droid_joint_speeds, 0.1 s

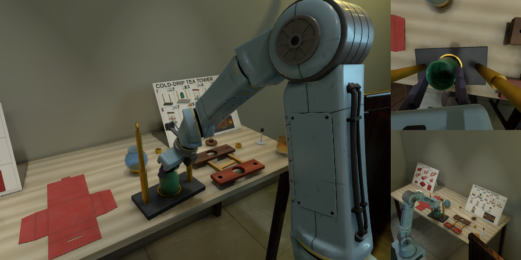R joints 19 11 22 124 5 21 150, 519 29 97, 47 14 -87, 29 -96 0, 51. Torso joints 308. Camera -17 282 477, 78 -48 -40, -52 -85 -1

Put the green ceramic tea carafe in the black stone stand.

[0.00, 0.00, 0.00, 0.00, 0.00, 0.00, 0.00, 0.09, 0.000]
